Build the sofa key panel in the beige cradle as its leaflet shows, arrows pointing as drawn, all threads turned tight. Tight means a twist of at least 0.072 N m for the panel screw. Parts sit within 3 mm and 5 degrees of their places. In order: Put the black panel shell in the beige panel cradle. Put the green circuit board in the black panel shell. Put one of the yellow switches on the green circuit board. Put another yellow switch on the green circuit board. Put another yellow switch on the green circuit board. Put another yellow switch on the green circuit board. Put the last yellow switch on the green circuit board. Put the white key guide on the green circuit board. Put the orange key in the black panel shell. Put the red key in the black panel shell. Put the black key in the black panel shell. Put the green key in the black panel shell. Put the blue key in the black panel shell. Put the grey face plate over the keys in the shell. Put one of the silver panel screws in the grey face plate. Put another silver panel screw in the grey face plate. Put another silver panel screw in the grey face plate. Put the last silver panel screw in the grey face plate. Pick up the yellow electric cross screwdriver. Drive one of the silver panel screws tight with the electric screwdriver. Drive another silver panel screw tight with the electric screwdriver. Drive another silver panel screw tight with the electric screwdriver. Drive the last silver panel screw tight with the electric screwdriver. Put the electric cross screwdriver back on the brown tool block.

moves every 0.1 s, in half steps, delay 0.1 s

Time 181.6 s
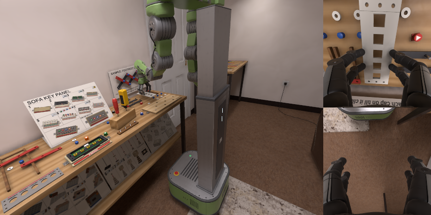C525 R609671572500600500422501562126t518426647i518574647m482574647r482426647e566568524 L449603572504600505430507429051t518533646i518466646m482466647r482535646e489547494

L446464402492546498500
L443476385490550498500
L446486375490552498500
L448494370490550498500
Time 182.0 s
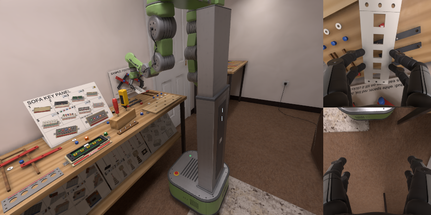C525 R609670572501600500422501562126t518426647i518574647m482574647r482426647e566569524 L432588558504600504410505458051t518533646i518466646m482466647r482535646e483540488

L453502363493550497500
L457510361493550497500
L462516359493550497500
L468522357493550497500
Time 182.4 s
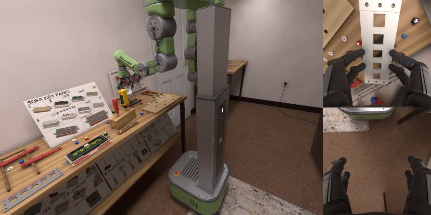C525 R609670572501600500422501562126t518426647i518574647m482574647r482426647e566569524 L418583538503600502401503488051t518533646i518466646m482466647r482535646e481537481

L472528357495550497500
L476534358495550496500
L480540358495550496500
L484542360497550496500
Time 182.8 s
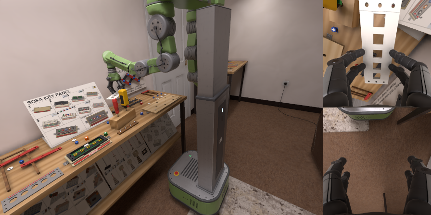C525 R609670572501600500422501562126t518426647i518574647m482574647r482426647e566569524 L404582511501600501404501529051t518533646i518466646m482466647r482535646e478534469

L488546364498548495500
L491548372498546495500
L498548382498536495500
L499546389498524495500e440496492
